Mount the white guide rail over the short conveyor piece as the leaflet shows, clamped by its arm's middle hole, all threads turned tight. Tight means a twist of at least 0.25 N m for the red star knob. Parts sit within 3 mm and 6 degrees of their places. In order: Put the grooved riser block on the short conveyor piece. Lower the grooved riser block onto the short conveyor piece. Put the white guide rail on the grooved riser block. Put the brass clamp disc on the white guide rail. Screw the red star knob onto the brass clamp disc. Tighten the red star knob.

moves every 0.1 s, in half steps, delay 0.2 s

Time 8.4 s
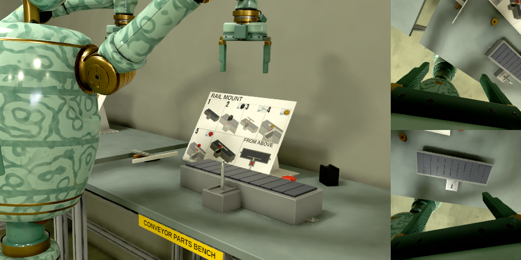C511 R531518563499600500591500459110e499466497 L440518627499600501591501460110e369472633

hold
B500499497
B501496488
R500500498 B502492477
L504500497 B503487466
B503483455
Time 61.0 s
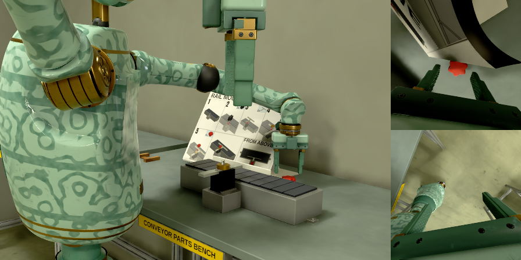C511 R512518393499600500502500400110e440466394 L575603610500600500600500498066e507525619

L504532501
L505538503
L502530502
L500516502
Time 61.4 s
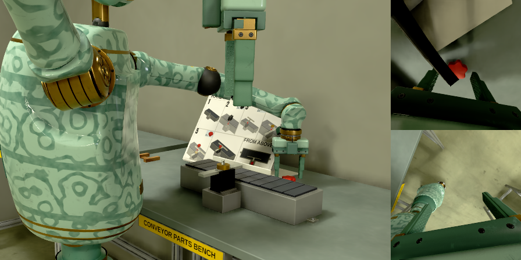C511 R512518393499600500502500400110e440466394 L576609610499600500600501497066e508529616

hold
hold
hold
hold
hold
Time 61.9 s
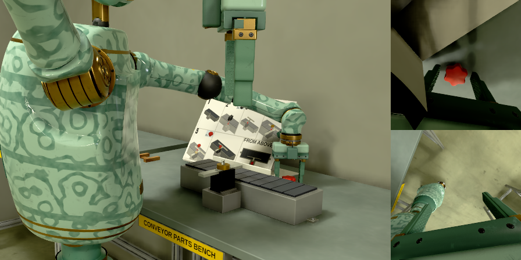C511 R512518393499600500502500400110e440466394 L576611611500600500600500497066e508530615

L500498498
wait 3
L500500500500500500460
L500500500500500500460
L500500500500500500460
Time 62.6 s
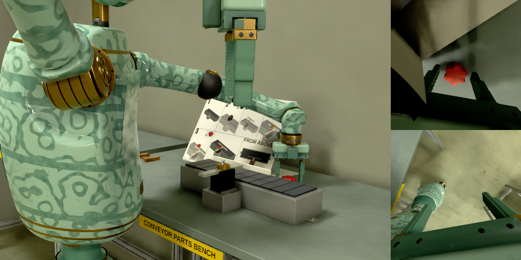C511 R512518393499600500502500400110e440466394 L576611610500600500600500497066e509530615

L498498500500500500490
L498492500500500500490
L500476500500500498490
L498454498500496500500
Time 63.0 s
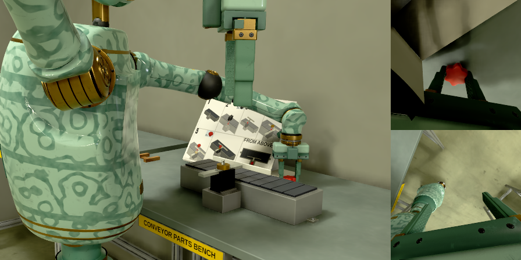C511 R512518393499600500502500400110e440467394 L576610610500600500600500497040e508530615

L491424493500486500500
L481408480500470500500
L465410465498442502500
L453424450498420502500
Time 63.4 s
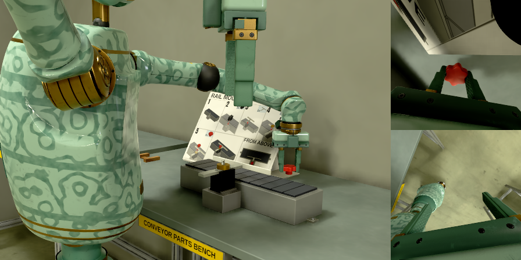C511 R512518393499600500502500400110e440466394 L575596608501600500600499509040e506521622

L448446445499408504500
L447464441499404504500
L445474441498404502500
L445478441500404502500
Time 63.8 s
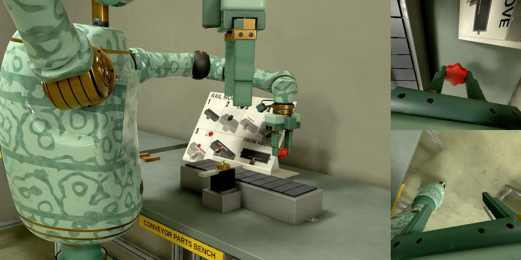C511 R512518393499600500502500400110e440466394 L564584597500600500574500567040e500515628

L445478441500402502500
L445480439500402502500
L445480441498404502500
L445480441498404502500
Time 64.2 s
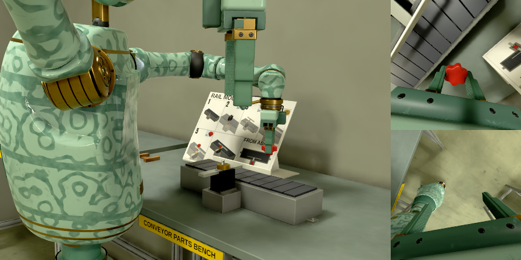C511 R512518393499600500502500400110e440466394 L553579584501600501511499599040e498515631

L447480441498402502500
L447480441500402502500
L448482443500404502500
L445482441498406502500
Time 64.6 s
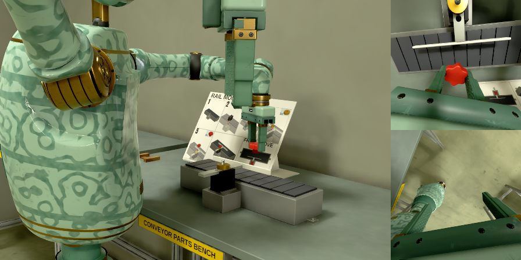C511 R512518393499600500502500400110e440466394 L541574572501600500442500581040e498517630

L445486441498406502500
L448490443500406502500
L452496446500412502500
L459504455500428502500
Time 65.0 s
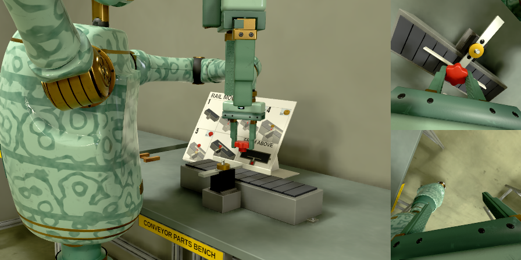C511 R512518393499600500502500400110e440466394 L530571559501600500403500524040e502521626

L474514471500452502500
L486516486498474502500
L493510495498490500500
hold
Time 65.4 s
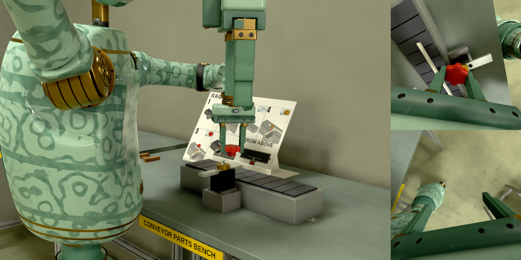C511 R512518393499600500502500400110e440466394 L524573553499600500401499486040e505526622

hold
L491502507
L480506515
L476508517500500498500
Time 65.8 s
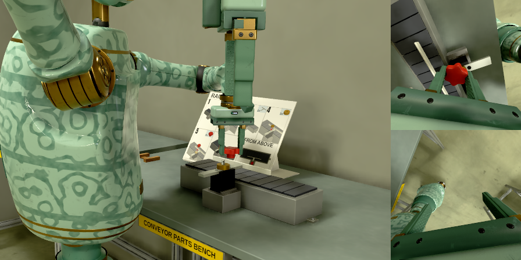C511 R512518393499600500502500400110e440466394 L523574552500600500401500485040e505527622

L478508515
L487510506
L496512499
L500512498
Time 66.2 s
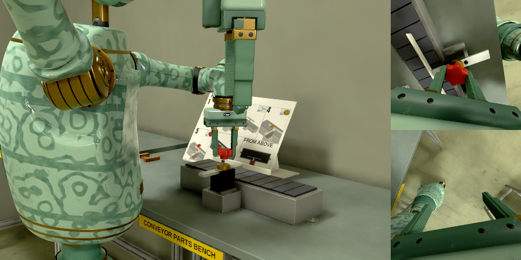C511 R512518393499600500502500400110e440466394 L518576556501600500401501485040e501528626

L500514500
L500512500
hold
hold
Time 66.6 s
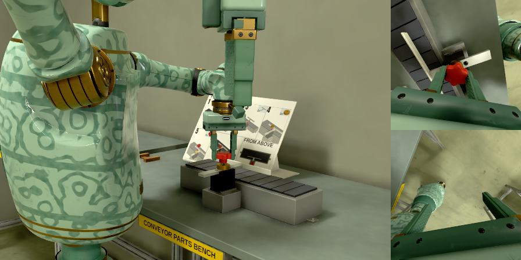C511 R512518393499600500502500400110e440467394 L518578556501600500401501485040e501530626

hold
L500502500500548500500
L500502500500598500500
L500502500500616500500
L500502500502616500500
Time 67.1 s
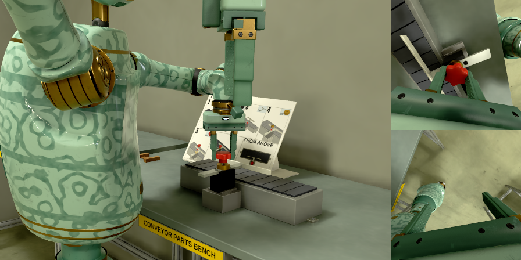C511 R512518393499600500502500400110e440466394 L518578556501600500400501509040e501527626

L502502500502618498500
L502502498500620498500
L500502498500618500500
L500502498502618498500
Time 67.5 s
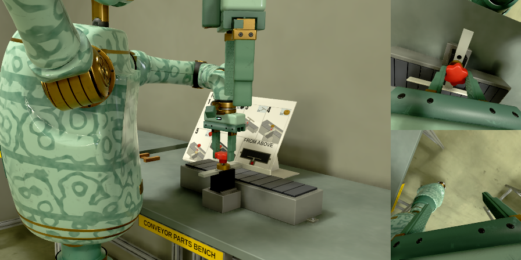C511 R512518393499600500502500400110e440466394 L518578556500600500434500575040e502522626

L500502498500618498500
L500502498500620500500e503466495
L500502498502620498500
L500502498502618498500
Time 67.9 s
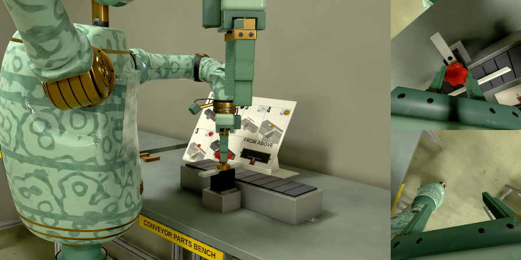C511 R512518393499600500502500400110e440466394 L519578556500600500514500599040e502517626

L500502498502616498500
L500502498502618498500
L500502498502618498500
L500502498502618498500
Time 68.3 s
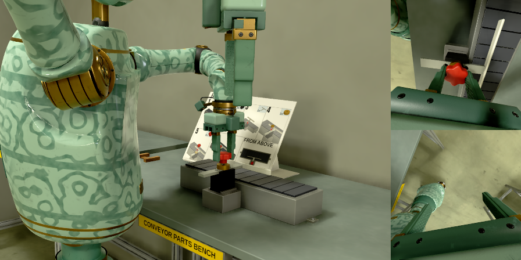C511 R512518393499600500502500400110e440466393 L518578556500600499590500543040e503509625

L500502498502618498500
L500502498499618496500
L500502498500618498500
L500502498500618498500
